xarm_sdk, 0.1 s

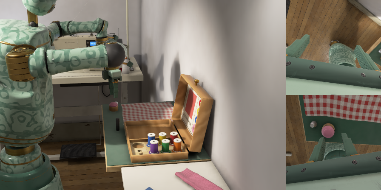R 427 71 88, 4 0 -100, 28 -96 1, 40. L 406 392 145, 9 3 -99, 29 -96 -1, 110. Base. Camera 327 -1482 619, 14 93 -33, 99 -15 0
right.set_servo_cartesian([427.3, 71.2, 88.1, 179.5, -2.5, 16.1])
right.set_gripper_position(311)
left.set_servo_cartesian([406.5, 391.9, 144.8, -179.7, -5.8, 16.9])
left.set_gripper_position(850)
base.move(0.0, 0.0, 0.0)

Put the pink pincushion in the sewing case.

right.set_servo_cartesian([424.2, 84.5, 77.6, 179.8, -2.7, 16.2])
left.set_servo_cartesian([406.6, 391.5, 144.9, -179.7, -5.8, 16.9])
